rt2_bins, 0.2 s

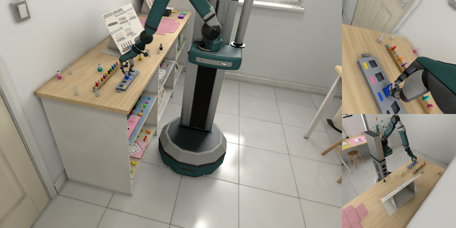R 266 -444 860, 0 -3 -100, 41 -91 3, 5, tips 16 32 125, 15 60 126, 6 44 66. Base. Camera 1414 52 1526, -77 -14 -62, -23 97 6

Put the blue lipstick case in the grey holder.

0 128 128 125 128 128 128 255 128 128 128 128 128 128 128 128 128 128 128 128
